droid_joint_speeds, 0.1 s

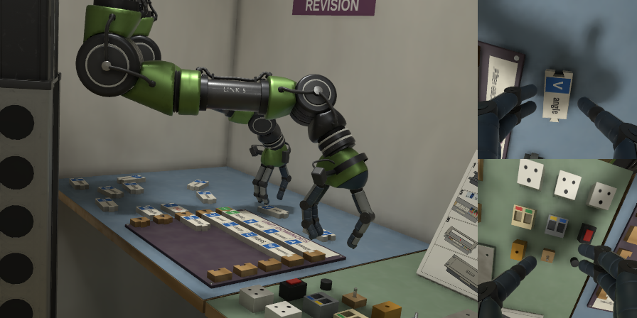R joints 8 -12 102 -28 -60 -133, 430 -311 134, -1 0 -100, -68 73 1, 52, tips 0 -35 146, 12 34 147, -12 34 147. L joints 1 -1 75 -31 -43 -131, 488 265 41, 0 0 -100, 84 55 0, 50, tips 0 34 145, 12 -33 147, -12 -34 146. Torso joints 837. Base. Camera 35 -1212 449, 23 95 -20, 97 -22 7

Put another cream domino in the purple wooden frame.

[0.00, 0.00, 0.00, 0.00, 0.00, 0.00, 0.59, 0.000, 0.000, 0.000, 0.000, 0.000, 0.000, 0.000, 0.000, 0.000, 0.00, 0.11, -0.37, -0.17, 0.22, 0.22, 0.64, 0.000, -0.022, -0.001, 0.000, 0.014, -0.001, 0.000, 0.016, -0.001, 0.000, 0.000, 0.000, 0.00]
